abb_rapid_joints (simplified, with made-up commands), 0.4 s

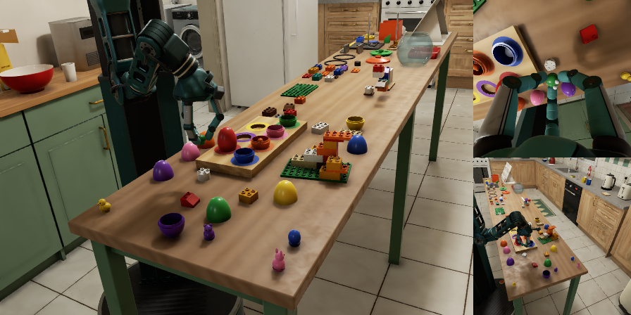R joints -31 0 130 38 -108 133, 294 202 122, 1 -1 -100, 14 -99 1, 21, tips 0 -18 152, 17 10 152, -15 9 153. Torso joints 766. Base. Camera 1240 278 487, -91 1 -41, 4 100 -8
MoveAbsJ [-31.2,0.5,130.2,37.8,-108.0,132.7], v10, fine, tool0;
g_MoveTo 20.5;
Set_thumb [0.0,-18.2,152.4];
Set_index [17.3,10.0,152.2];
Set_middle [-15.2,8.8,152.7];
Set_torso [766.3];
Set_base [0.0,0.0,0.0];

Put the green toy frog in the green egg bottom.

MoveAbsJ [-51.4,5.3,124.0,33.6,-102.3,137.9], v300, fine, tool0;
g_MoveTo 5.5;
Set_thumb [0.0,-14.5,151.0];
Set_index [13.7,8.2,150.8];
Set_middle [-9.6,6.0,150.5];
Set_base [-0.2,0.0,0.0];
